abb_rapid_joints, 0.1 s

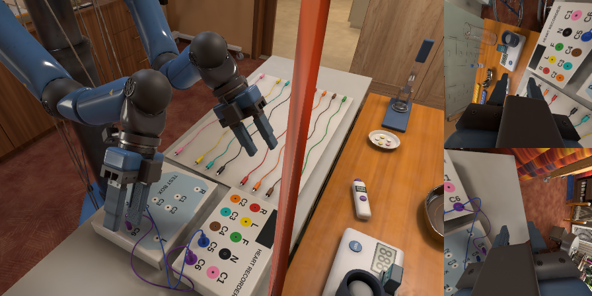R joints -15 48 70 -39 -104 -17, 714 -181 248, 29 -55 -78, 21 -76 62, 43. L joints -12 41 86 -14 -90 -57, 746 127 260, 61 12 -78, -69 -39 -61, 43. Torso joints 682. Base. Camera 1061 -246 677, -58 48 -66, 65 76 -1
T_ROB_R: MoveAbsJ [-15.5,47.5,70.2,-39.0,-104.3,-17.4], vmax, fine, tool0;
T_ROB_R: g_MoveTo 42.5;
T_ROB_L: MoveAbsJ [-12.3,40.7,85.9,-14.4,-90.2,-56.9], vmax, fine, tool0;
T_ROB_L: g_MoveTo 42.5;
Set_torso [681.7];
Set_base [0.0,0.0,0.0];

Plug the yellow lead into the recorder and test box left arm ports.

T_ROB_R: MoveAbsJ [-15.6,47.5,70.4,-39.1,-104.4,-17.4], vmax, fine, tool0;
T_ROB_L: MoveAbsJ [-12.2,40.6,86.2,-14.2,-90.3,-57.0], vmax, fine, tool0;
Set_base [-1.0,1.5,0.1];
